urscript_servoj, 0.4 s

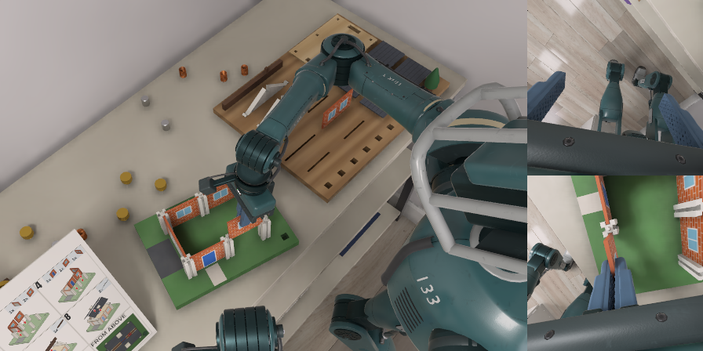R joints 81 44 -79 115 -98 88 30, 428 -131 144, 13 12 -99, 65 -76 -1, 3. L joints 103 52 -79 123 -72 103 -106, 349 187 261, 0 0 -100, 0 -100 0, 110. Torso joints 372. Base. Camera 295 368 1114, 10 -53 -84, -98 -18 0
servoj([1.4205, 0.7655, -1.3873, 2.0130, -1.7154, 1.5370, 0.5223]) # right
rq_move(248) # right
servoj([1.7935, 0.9101, -1.3824, 2.1491, -1.2504, 1.7948, -1.8532]) # left
rq_move(0) # left
set_torso([0.372])
set_base([0.000, 0.000, 0.0000])

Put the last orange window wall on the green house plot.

servoj([1.3788, 0.7657, -1.4125, 2.0089, -1.7642, 1.5012, 0.5192]) # right
rq_move(255) # right
